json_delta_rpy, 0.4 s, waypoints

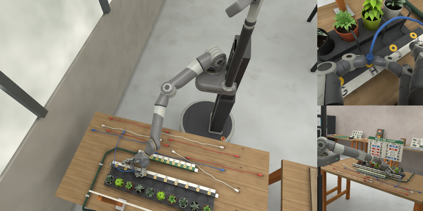R 493 791 55, 46 60 -66, 79 -61 0, 7, tips 0 -17 157, 30 95 177, 0 13 159, -30 94 176. Base. Camera 109 1033 1547, 19 -47 -86, -97 -23 -9

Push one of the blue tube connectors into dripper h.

{"arm": {"position": {"x": 0.0, "y": 0.0, "z": -16.0}, "rotation": {"roll": -0.4, "pitch": 0.0, "yaw": -0.2}, "grip": 0.00, "thumb": {"thumb_x": 0.0, "thumb_y": 14.4, "thumb_z": -8.7}, "index": {"index_x": 0.0, "index_y": 0.5, "index_z": -0.2}, "middle": {"middle_x": 0.0, "middle_y": -25.2, "middle_z": -15.9}, "ring": {"ring_x": 0.0, "ring_y": 0.1, "ring_z": -0.1}}, "base": {"forward": -0.2, "left": 0.0, "turn_left": 0.0}}
